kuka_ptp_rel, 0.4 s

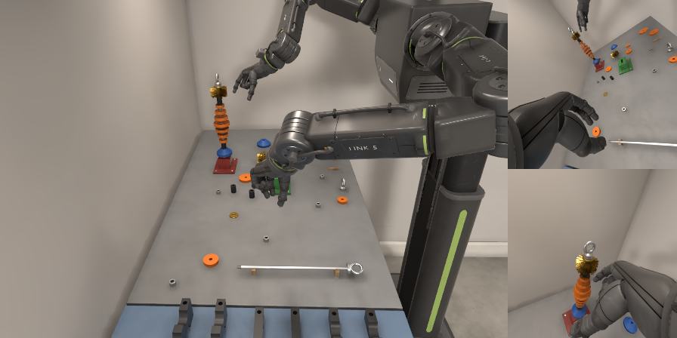R joints 116 39 -133 126 43 -74 162, 528 -169 298, 42 29 -86, 61 -79 4, 51, tips 13 -4 104, 13 83 105, 5 37 63, -9 34 55, -18 33 50. L joints 36 88 -50 111 110 -48 -47, 421 343 236, 0 0 -100, -54 84 0, 27, tips 13 -19 104, 20 -59 105, 5 -59 105, -9 -34 56, -18 -33 50. Torso joints 840. Base. Camera 412 975 663, 7 -87 -49, -100 -5 -4

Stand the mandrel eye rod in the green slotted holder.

R: PTP_REL {A1 -16.79, A2 16.79, A3 6.66, A4 -0.98, A5 -16.42, A6 1.45, A7 -3.96}
R: GRIP(51.9)
L: PTP_REL {A1 -5.50, A2 -2.93, A3 -5.21, A4 -2.60, A5 3.66, A6 -0.02, A7 -21.95}
L: GRIP(28.0)
SET_torso({t1 -0.9})
